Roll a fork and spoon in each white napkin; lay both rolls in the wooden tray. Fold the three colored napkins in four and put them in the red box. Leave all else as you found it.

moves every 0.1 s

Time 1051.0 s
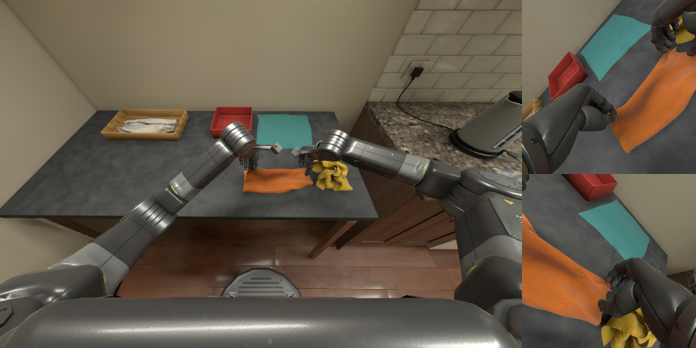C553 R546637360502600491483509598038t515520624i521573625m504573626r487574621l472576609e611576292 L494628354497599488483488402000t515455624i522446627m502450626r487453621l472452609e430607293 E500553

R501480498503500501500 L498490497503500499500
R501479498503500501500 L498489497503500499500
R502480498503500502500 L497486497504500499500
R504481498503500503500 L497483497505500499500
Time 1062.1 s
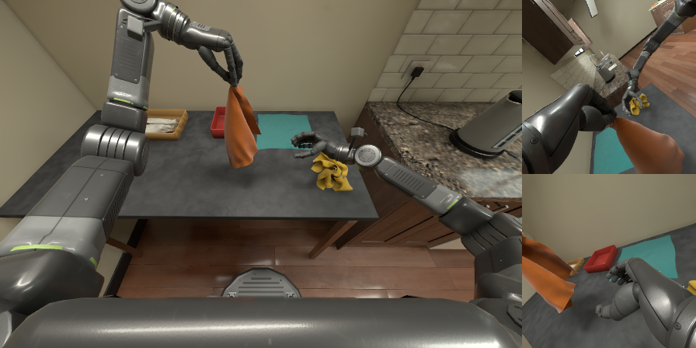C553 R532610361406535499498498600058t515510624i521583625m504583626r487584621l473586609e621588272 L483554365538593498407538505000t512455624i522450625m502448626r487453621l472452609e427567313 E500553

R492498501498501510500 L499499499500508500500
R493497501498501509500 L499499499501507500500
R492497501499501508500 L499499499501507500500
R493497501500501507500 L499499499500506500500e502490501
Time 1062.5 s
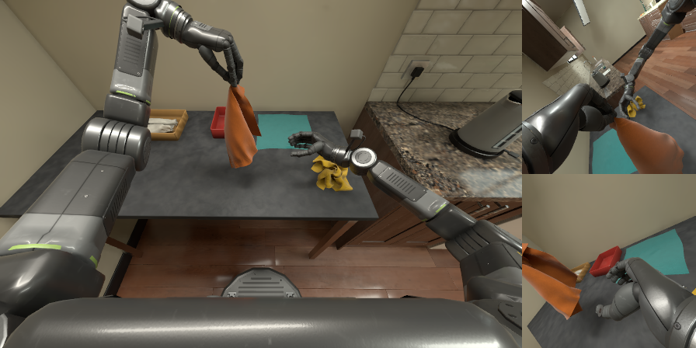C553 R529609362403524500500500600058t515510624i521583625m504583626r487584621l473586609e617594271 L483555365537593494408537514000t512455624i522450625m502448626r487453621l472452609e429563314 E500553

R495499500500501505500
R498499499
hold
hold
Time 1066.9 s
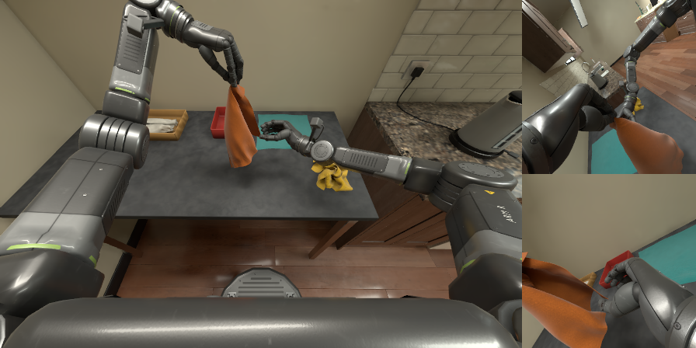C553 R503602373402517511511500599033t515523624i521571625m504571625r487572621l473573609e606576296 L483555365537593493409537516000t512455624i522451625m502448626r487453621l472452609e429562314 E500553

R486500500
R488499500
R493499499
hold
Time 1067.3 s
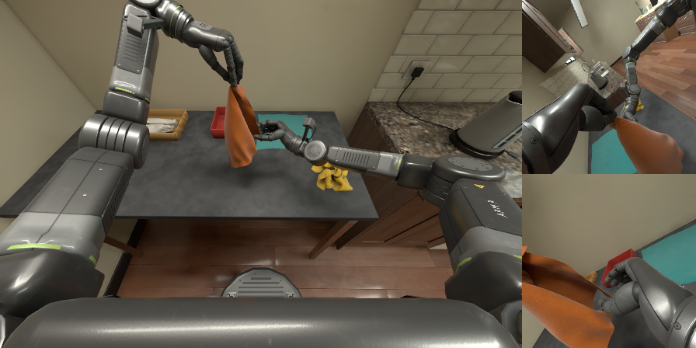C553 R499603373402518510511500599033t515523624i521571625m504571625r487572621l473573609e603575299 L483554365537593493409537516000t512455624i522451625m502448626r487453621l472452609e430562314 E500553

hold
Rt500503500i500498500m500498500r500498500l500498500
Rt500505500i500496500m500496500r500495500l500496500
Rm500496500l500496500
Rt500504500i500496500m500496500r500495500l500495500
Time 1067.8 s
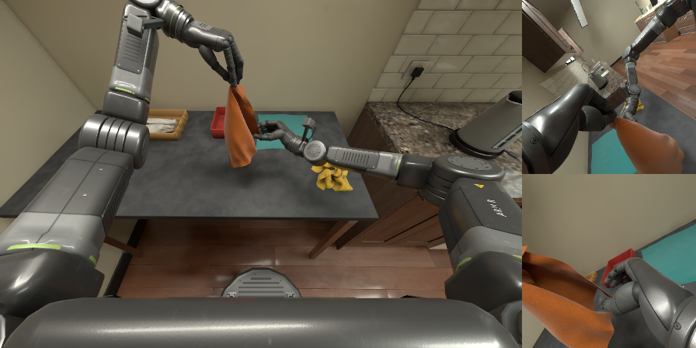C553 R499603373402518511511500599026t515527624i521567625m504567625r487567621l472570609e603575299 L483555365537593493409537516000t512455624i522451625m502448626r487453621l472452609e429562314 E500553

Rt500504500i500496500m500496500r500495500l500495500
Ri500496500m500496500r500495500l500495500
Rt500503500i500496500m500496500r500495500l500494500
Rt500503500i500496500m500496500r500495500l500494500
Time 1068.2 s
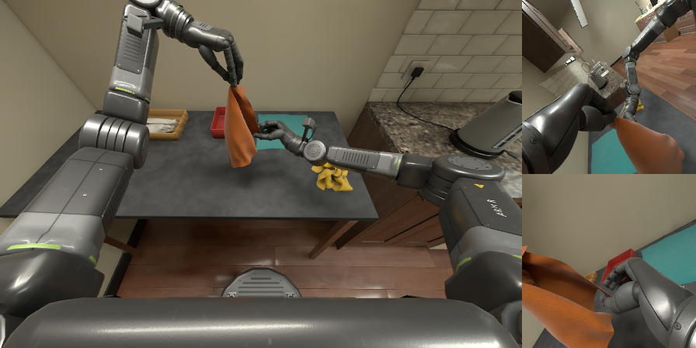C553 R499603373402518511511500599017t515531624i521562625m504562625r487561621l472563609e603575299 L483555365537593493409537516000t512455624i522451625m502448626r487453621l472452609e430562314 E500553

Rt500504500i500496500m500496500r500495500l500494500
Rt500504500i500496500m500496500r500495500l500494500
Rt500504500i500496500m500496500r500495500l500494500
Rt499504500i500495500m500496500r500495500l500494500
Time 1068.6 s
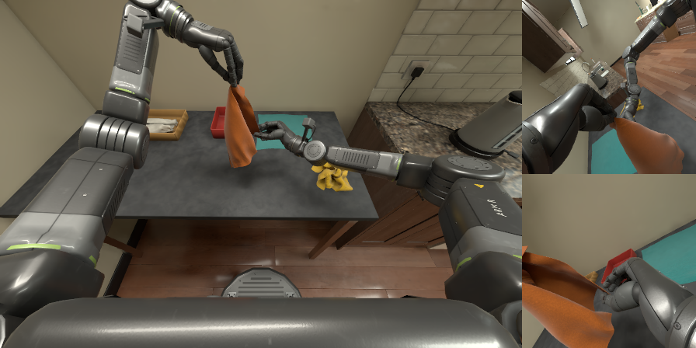C553 R499603373402518511511500599007t516535624i521557625m504557625r487555622l472555610e603575299 L483555365537593493409537516000t512455624i522451625m502448626r487453621l472452609e430562314 E500553

Rt499504500i500495500m500496500r500495500l501494500
Rt500504500i500495500m500495500r500495500
Rt500504500i500495500m500495500l501499499
Rt500505500i500494499m500495500r500497500l500499499
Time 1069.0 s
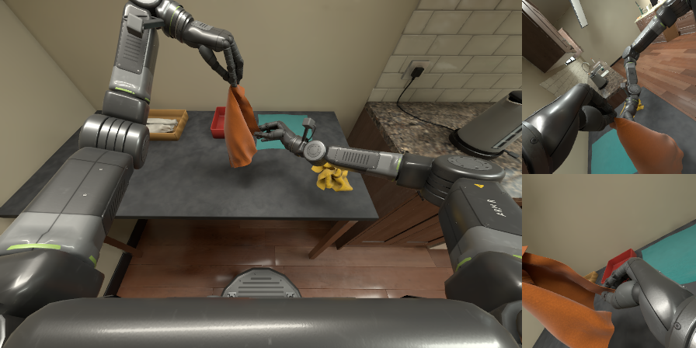C553 R499603373402518511511500599000t515538625i521553626m504552625r487549622l473550609e603575299 L483554365537593493409537516000t512455624i522451625m502448626r487453621l472452609e430562314 E500553

Rt500507500i500494498m500495500
Rt500506499i500496499m500499500
Rt502519493i499489496m500495497
Rt504532486i498482493m501491495
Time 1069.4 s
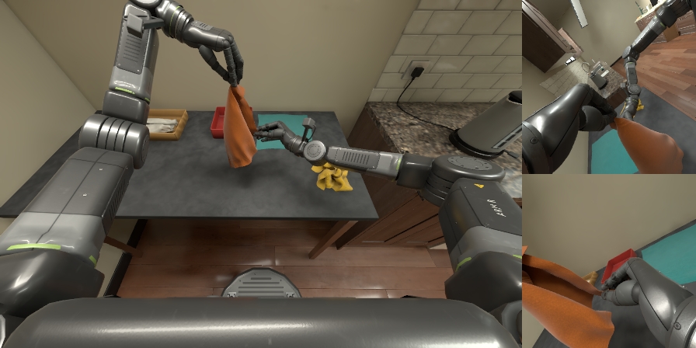C553 R499603373402518511511500599000t514538626i522551626m504551626r487547622l472549609e603575299 L483554365537593493409537516000t512455624i522451625m502448626r487453621l472452609e430562314 E500553

Rt506539479i497478489m501489493
Rm501489494
hold
hold
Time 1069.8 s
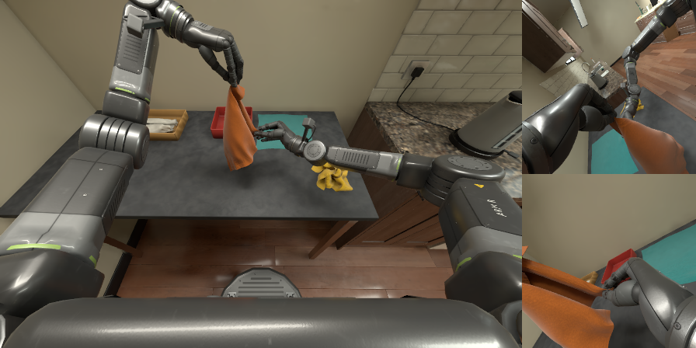C553 R499603373402518511511500599000t514541625i522549625m508550625r487547622l472549609e603575299 L483555365537593493409537516000t512455624i522451625m502448626r487453621l472452609e430562314 E500553

hold
Rt506536481
hold
hold
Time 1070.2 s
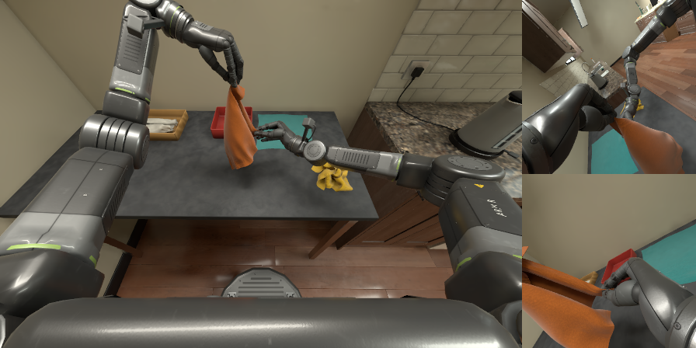C553 R499603373402518511511500599000t514542625i522548625m508550626r487547622l472549609e603575299 L483555365537593493409537516000t512455624i522451625m502448626r487453621l472452609e430562314 E500553

hold
hold
hold
hold
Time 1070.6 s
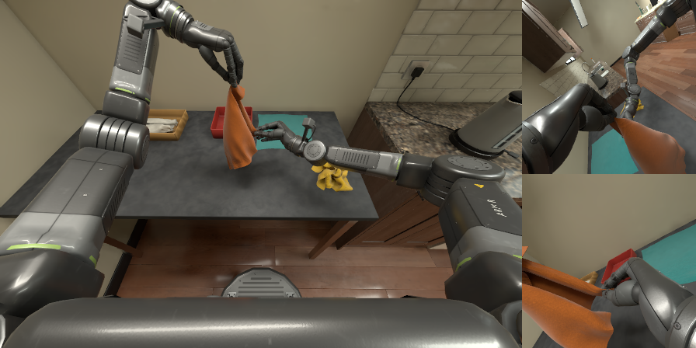C553 R499603373402518511511500599000t514542625i522548625m508550626r487547622l472549609e603575299 L483555365537593493409537516000t512455624i522451625m502448626r487453621l472452609e430562314 E500553

hold
hold
hold
hold
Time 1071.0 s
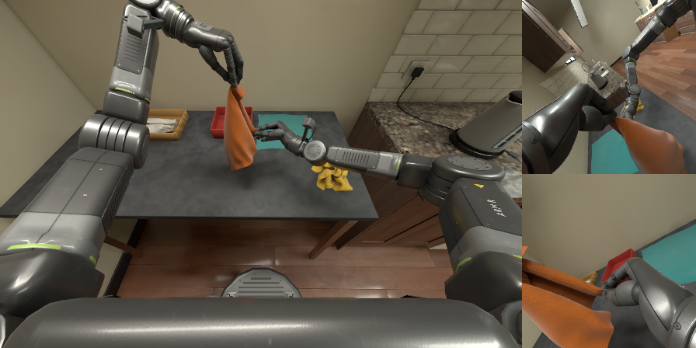C553 R499603373402518511511500599000t514542625i522548625m508550626r487547622l472549609e603575299 L483555365537593493409537516000t512455624i522451625m502448626r487453621l472452609e430562314 E500553

hold
hold
hold
hold
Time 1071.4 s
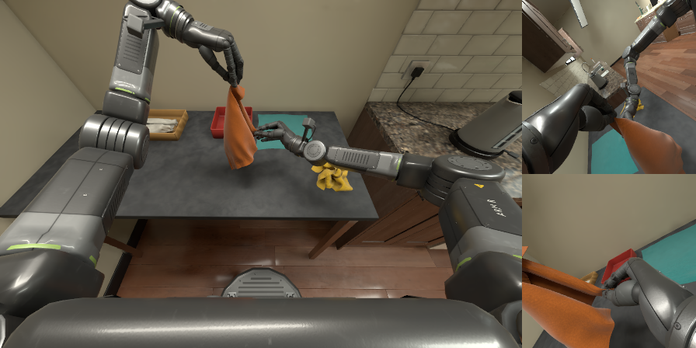C553 R499603373402518511511500599000t514542625i522548625m508550626r487547622l472549609e603575299 L483555365537593493409537516000t512455624i522451625m502448626r487453621l472452609e430562314 E500553

hold
hold
hold
hold
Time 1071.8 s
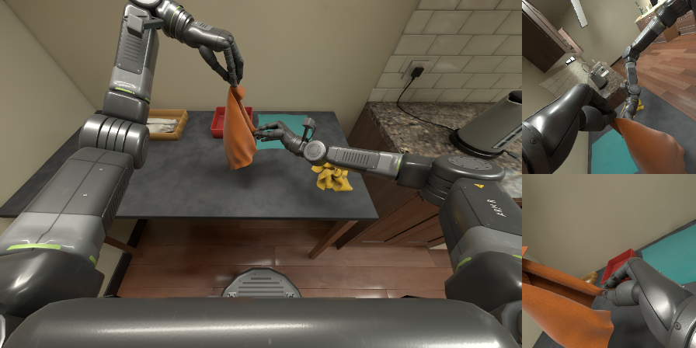C553 R499603373402518511511500599000t514542625i522548625m508550626r487547622l472549609e603575299 L483555365537593493409537516000t512455624i522451625m502448626r487453621l472452609e430562314 E500553

hold
hold
hold
L499499499
L495503499500498501500
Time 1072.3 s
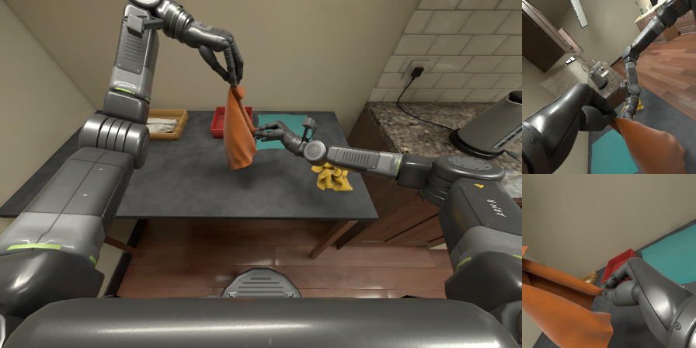C553 R499603373402518511511500599000t514542625i522548625m508550626r487547622l472549609e603575299 L483555365537593493409537516000t512455624i522451625m502448626r487453621l472452609e430562314 E500553

L489507500501496503500
L483512501501494505500
L481514502501493506500
L480516502500493506500
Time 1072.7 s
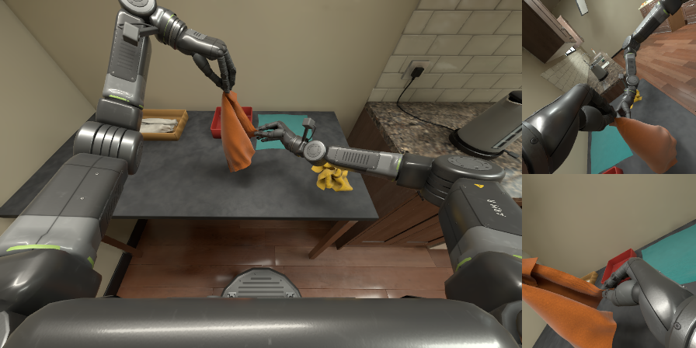C553 R499603373402518511511500599000t514542625i522548625m508550626r487547622l472549609e603575299 L477560366531595497405531508000t512455624i522450625m502448626r487453621l472452609e425565313 E500553

L480515502500493506500
L482514502500493505500
L486511502501494504500
L492506500501497503500
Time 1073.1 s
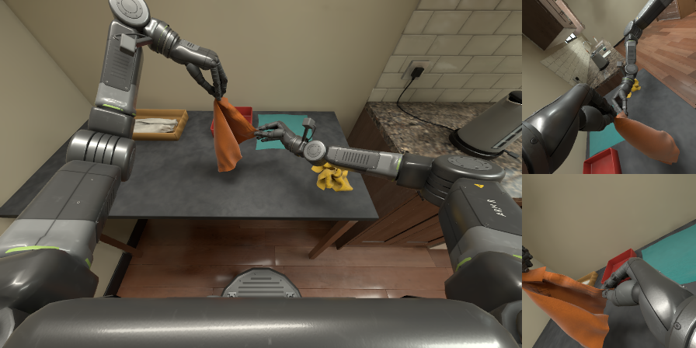C553 R499603373402518511511500599000t514542625i522548625m508550626r487547622l472549609e603575299 L471565367526597499403526501000t512455624i522450625m502448626r487453621l472452609e420568310 E500553

hold
hold
L500499499
L500499499
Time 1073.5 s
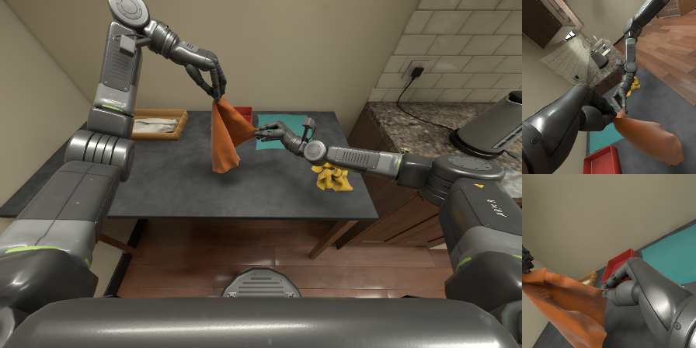C553 R499603373402518511511500599000t514542625i522548625m508550626r487547622l472549609e603575299 L470566368524597500403524500000t512455624i522450625m502448626r487453621l472452609e420568310 E500553

hold
hold
hold
R499498498
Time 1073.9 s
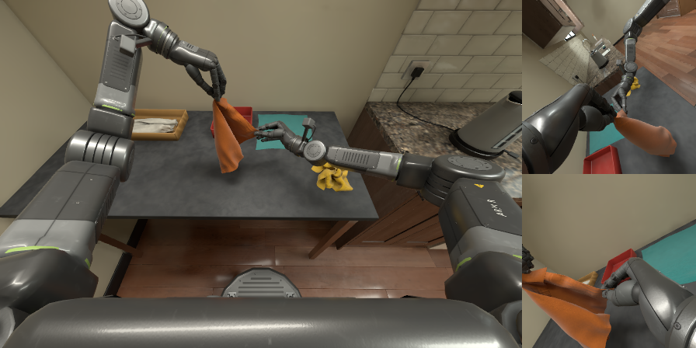C553 R499603373402518511511500599000t514542625i522548625m508550626r487547622l472549609e603575299 L470566368524597500403524500000t512455624i522450625m502448626r487453621l472452609e420568310 E500553

R497496497500498499500
R494493494500496498500
R490489491501493496500
R487485488501490494500e497480508
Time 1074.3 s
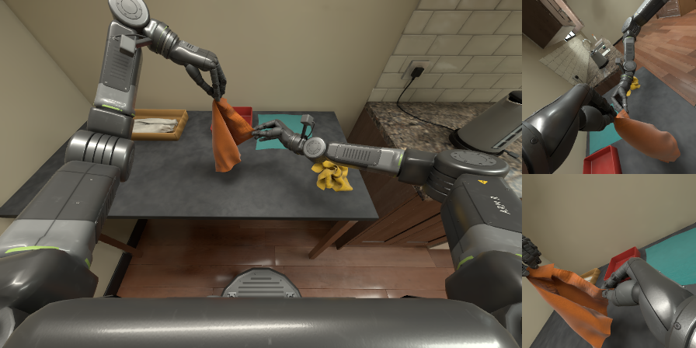C553 R496600371402521504504499600000t514542625i522548625m508550626r487547622l472549609e602572300 L470566368524597500403524500000t512455624i522450625m502448626r487453621l472452609e420568310 E500553

R484481485502487492500e496472510
R483480482503486491500e496470509
R484481480503486490500e496476507
R487483481503487489500e497487504
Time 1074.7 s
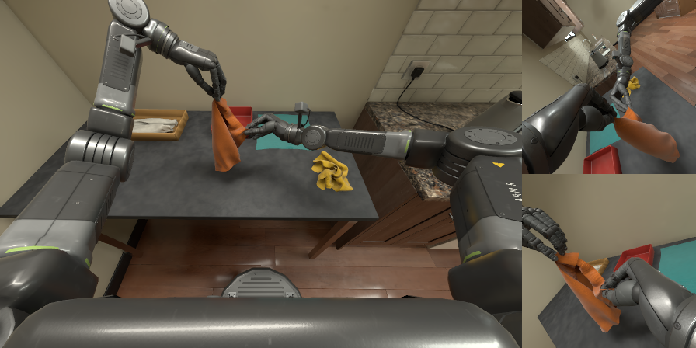C553 R490594364406533488486497599000t514542625i522548625m508550626r487547622l472549609e601561304 L470566368524597500403524500000t512455624i522450625m502448626r487453621l472452609e420568310 E500553

R489485482504488488500e500501500
R493485484506489487500e500513498
R497486484508490484500e501517497
R503484488510493480500e500512498
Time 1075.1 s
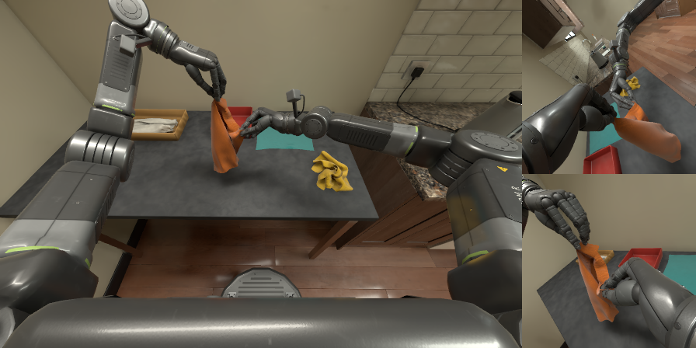C553 R488589358418552478470493595000t514542625i522548625m508550626r487547622l472549609e602563303 L470566368524597500403524500000t512455624i522450625m502448626r487453621l472452609e420568310 E500553

R511484496511499478500e501503499
R519482506510506479500e502497499
R525479514509513480500e502492500
R529475519508517481500e499490502
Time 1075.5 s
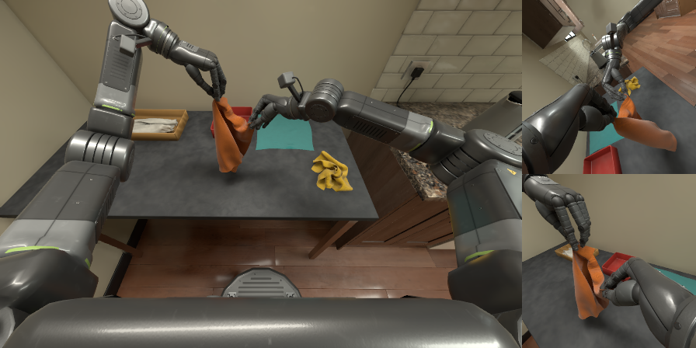C553 R495584360432573491475489596000t514542625i522548625m508550625r487547622l472549609e602563303 L470566368524597500403524500000t512455624i522450625m502448626r487453621l472452609e420568310 E500553

R529473520506518483500e497487504
R528473518504518486500e495485505
R524475514503516489500e494487505
R521476511502514491500e495487504
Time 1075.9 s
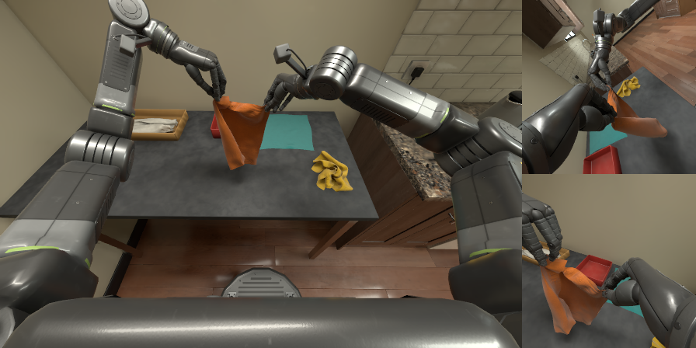C553 R508574369449585512498485599000t514542625i522548625m508550625r487547622l472549609e601558304 L470566368524597500403524500000t512455624i522450625m502448626r487453621l472452609e420568310 E500553

R517480509501511493500e493488505
R513485506500509495500e496491503
R508490503500506496500e496495503
R504494501
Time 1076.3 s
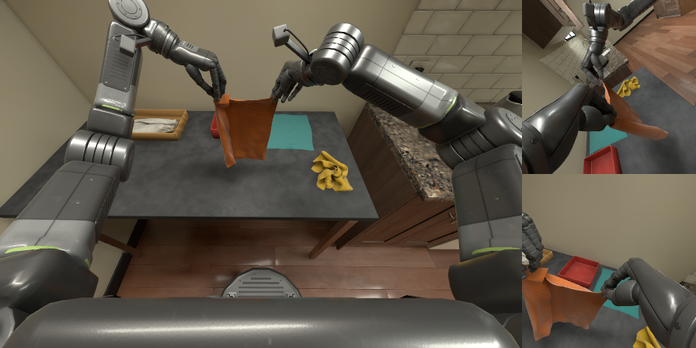C553 R512568372457588517508484598000t514542625i522548625m508550625r487547622l472549609e600553305 L470566368524597500403524500000t512455624i522450625m502448626r487453621l472452609e420568310 E500553

hold
hold
hold
hold
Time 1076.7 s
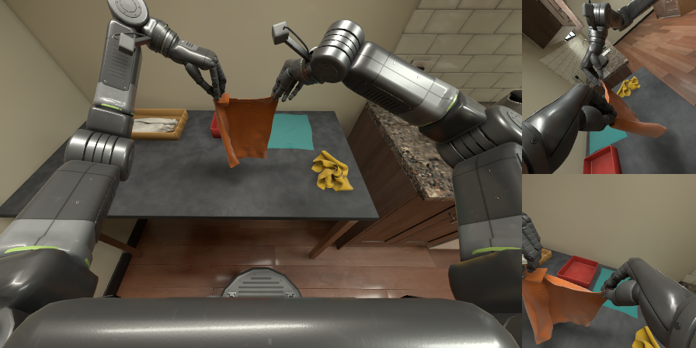C553 R513568372457589517508485598000t514542625i522548625m508550625r487547622l472549609e599553305 L470565368524597500403524500000t512455624i522450625m502448626r487453621l472452609e420568310 E500553

hold
hold
hold
hold
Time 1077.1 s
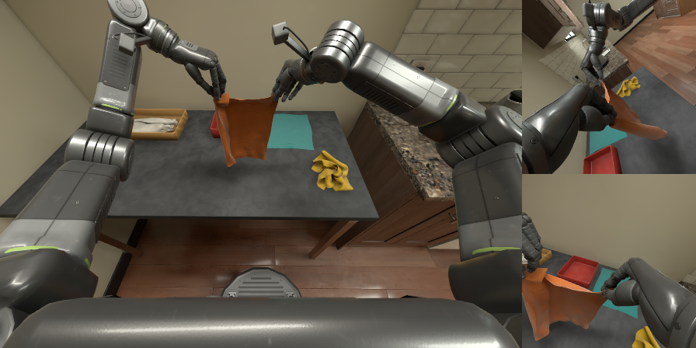C553 R513568372457589517508485598000t514542625i522548625m508550625r487547622l472549609e599553305 L470565368524597500403524500000t512455624i522450625m502448626r487453621l472452609e420568310 E500553

hold
hold
hold
hold
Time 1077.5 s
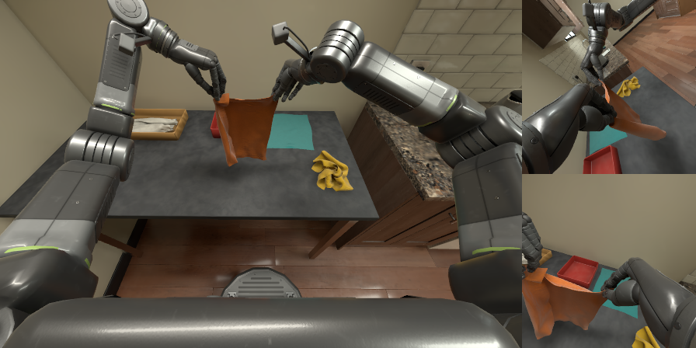C553 R513568372457589517508485598000t514542625i522548625m508550625r487547622l472549609e599553305 L470565368524597500403524500000t512455624i522450625m502448626r487453621l472452609e420568310 E500553

hold
hold
hold
hold
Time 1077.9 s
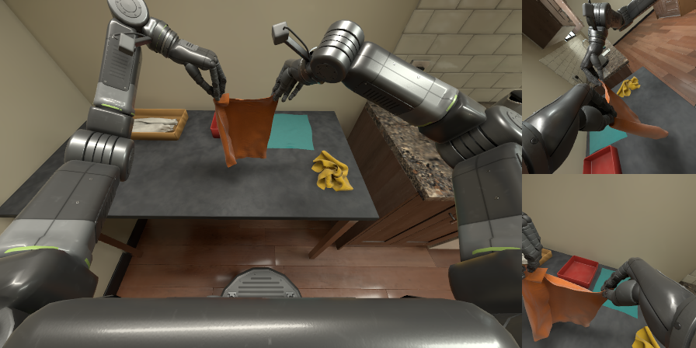C553 R513568372457589517508485598000t514542625i522548625m508550625r487547622l472549609e599553305 L470565368524597500403524500000t512455624i522450625m502448626r487453621l472452609e420568310 E500553

hold
hold
hold
hold
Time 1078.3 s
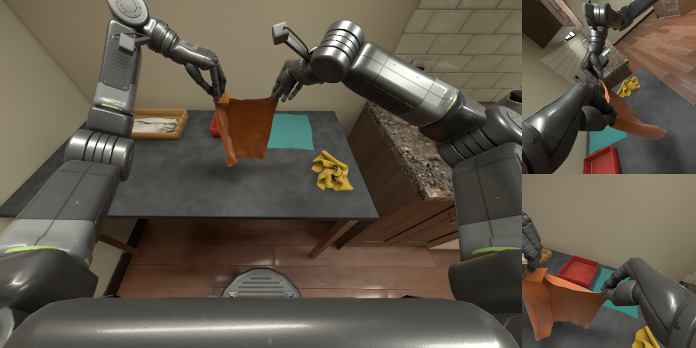C553 R513568372457589517508485598000t514542625i522548625m508550625r487547622l472549609e599553305 L470565368524597500403524500000t512455624i522450625m502448626r487453621l472452609e420568310 E500553

hold
hold
hold
hold
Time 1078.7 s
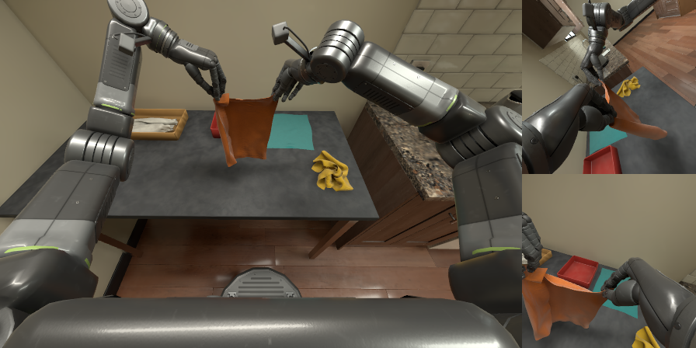C553 R513568372457589517508485598000t514542625i522548625m508550625r487547622l472549609e599553305 L470565368524597500403524500000t512455624i522450625m502448626r487453621l472452609e420568310 E500553

hold
hold
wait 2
Li497521490
Lt506475487i498515493m502508495r500497501l499496501
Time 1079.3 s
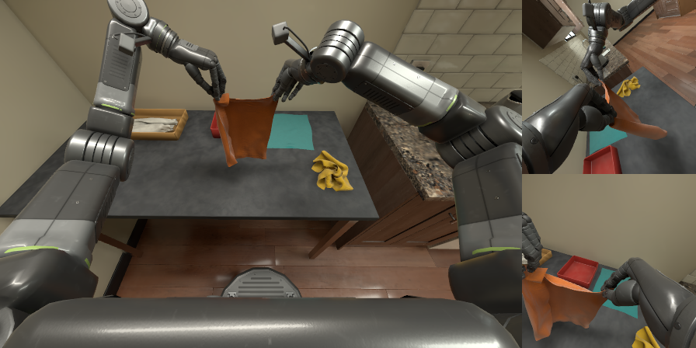C553 R513568372457589517508485598000t514542625i522548625m508550625r487547622l472549609e599553305 L470565368524597500403524500000t512455624i521450626m502448626r487453621l472451609e420568310 E500553

Lt504497496i499496500m501494498r500491501l498489501
Lt504518500i501483500m501484499r498476502l499479501
Lt505524501i502479500m501484498r500482500l501478499
Lt504524502i501480499m502486500r501490499l502486499
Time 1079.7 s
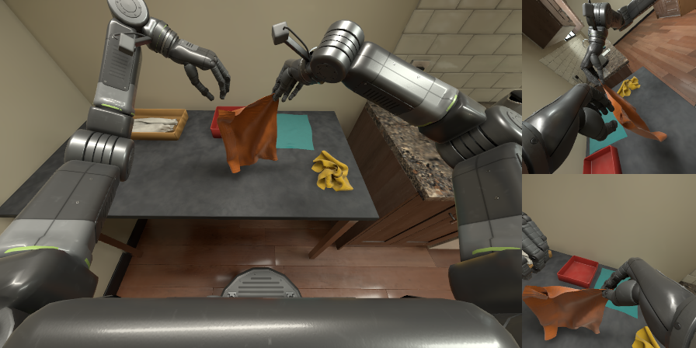C553 R513568372457589517508485598000t514542625i522548625m508550625r487547622l472549609e599553305 L470565368524597500403524500026t515473624i521432625m503431625r486432622l471429610e420568310 E500553

Lt501511501i500491500m501493500r502494499l502493499
Lt500503500i500498500m501498500
Lr500496500
hold
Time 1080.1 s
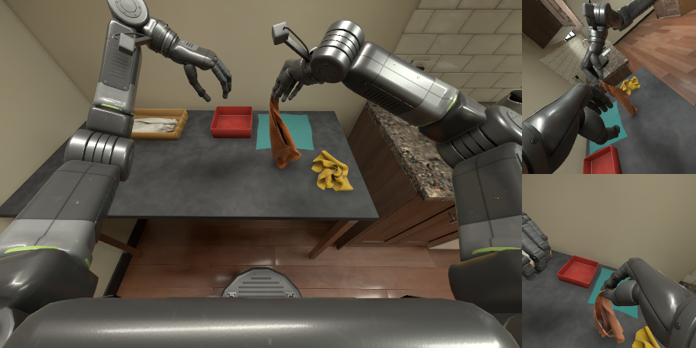C553 R513568372457589517508485598000t514542625i522548625m508550625r487547622l472549609e599553305 L470565368524597500403524500037t515479624i521427625m504427625r488427622l473425609e420568310 E500553

hold
hold
hold
hold
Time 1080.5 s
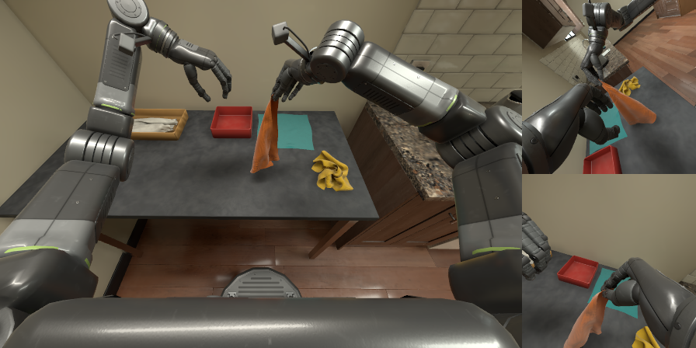C553 R513568372457589517508485598000t514542625i522548625m508550625r487547622l472549609e599553305 L470565368524597500403524500037t515479624i521427625m504427625r487427622l473425609e420568310 E500553

hold
hold
hold
hold
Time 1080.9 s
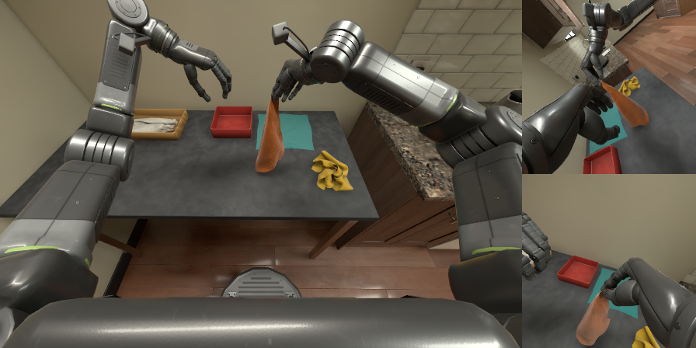C553 R513568372457589517508485598000t514542625i522548625m508550625r487547622l472549609e599553305 L470565368524597500403524500037t515479624i521427625m504427625r487427622l473425609e420568310 E500553

hold
hold
hold
hold
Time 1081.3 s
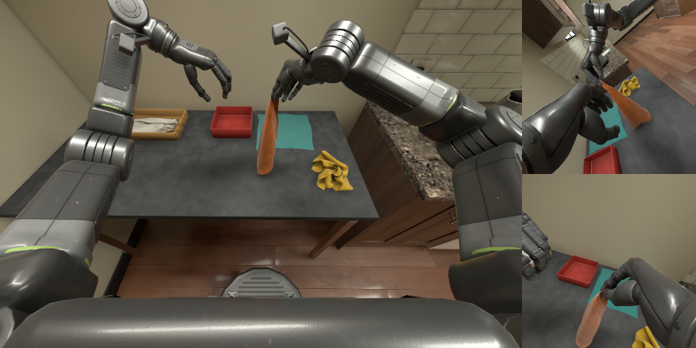C553 R513568372457589517508485598000t514542625i522548625m508550625r487547622l472549609e599553305 L470565368524597500403524500037t515479624i521427625m504427625r487427622l473425609e420568310 E500553

hold
hold
R499495498501500499500 L497500498500496500500
R498491498501501498500 L494502497500492500500
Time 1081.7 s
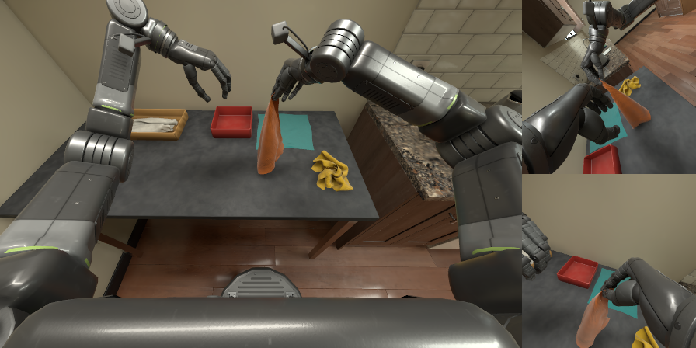C553 R512567372458589518508484598000t514542625i522548625m508550625r487547622l472549609e599553305 L469565367524597501403524497037t515479624i521427625m504427625r487427622l473425609e419568310 E500553

R496489498502501497500 L491503496500490501500
R495489499502501496500 L490503496500490501500
R496490499 L490503496500490501500
R496489499501501497500 L491503496500489500500
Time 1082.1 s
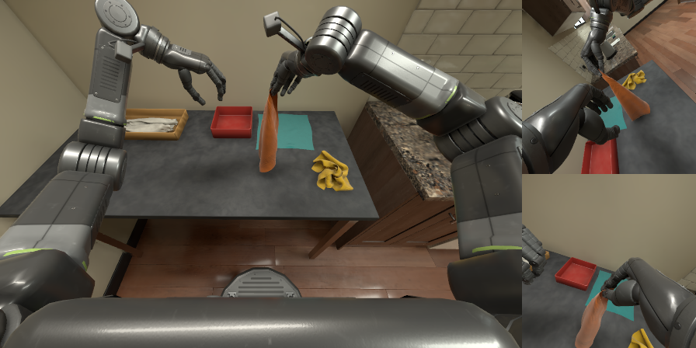C553 R511564372461590520508482598000t514542625i522548625m508550625r487547622l472549609e597550307 L466567367523597504404523486037t515479624i521427625m504427625r487427622l473425609e414573307 E500553

R496489498502501496500 L492503496500489501500
R496489498502501496500 L492503497500489501500
R496489498502501496500 L493504496499488501500
R496490499502501496500 L494504496499487501500
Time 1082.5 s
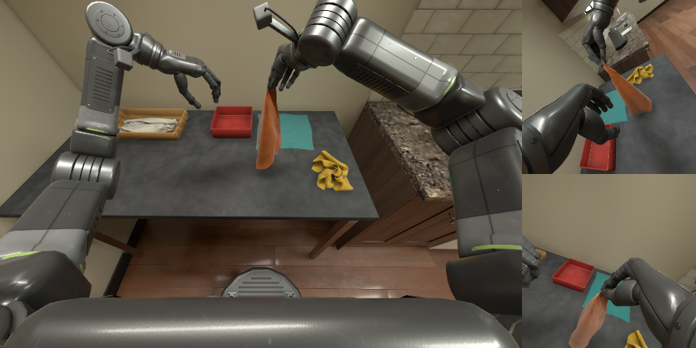C553 R509560372467591523508479597000t514542625i522548625m508550625r487547622l472549609e594547308 L462569366521598507408522468037t515479624i521427625m504427625r487427622l473425609e410576304 E500553

R497491499502501496500 L495505496499487500500
R497492498502501496500 L496505496499487498500e488508489
R497493498501502497500 L498506496497488496500e490510489
R497492498501503498500 L498506496496488495500
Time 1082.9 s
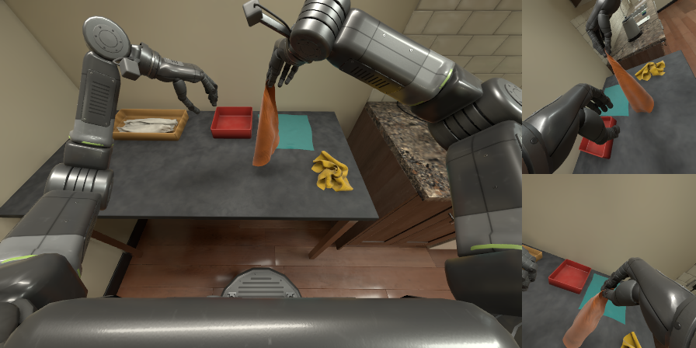C553 R508557372471592525509477597000t514542625i522548625m508550625r487547622l472549609e591544309 L461572365522597507415523452037t515479624i521427625m504427625r487427622l473425609e405580299 E500553

R497492499501504498500 L498507496495487493500
R497492499501504498500 L498507496495486492500
R496492499501504498500 L498507495495486492500
R496492498501504498500 L498507495495486492500
